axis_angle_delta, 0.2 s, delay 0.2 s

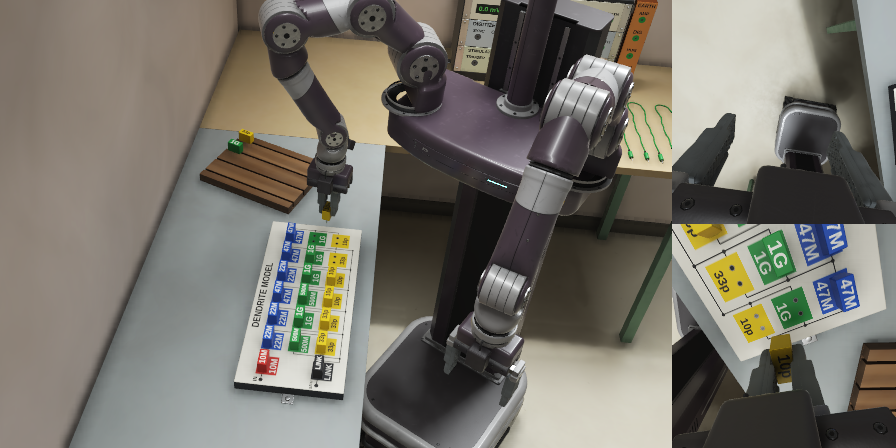R 183 -306 107, -1 0 -100, 33 -94 0, 18. L 503 242 247, 0 0 -100, 0 -100 0, 94. Base. Camera 1270 464 1270, -61 -42 -67, -60 80 4

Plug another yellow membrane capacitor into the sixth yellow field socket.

right position: 0.5 3.4 -3.3; rotation: 0.02 0.00 1.00 11.5; gripper: 0.0
left position: 0.0 0.0 0.0
base: 0.0 0.0 0.0
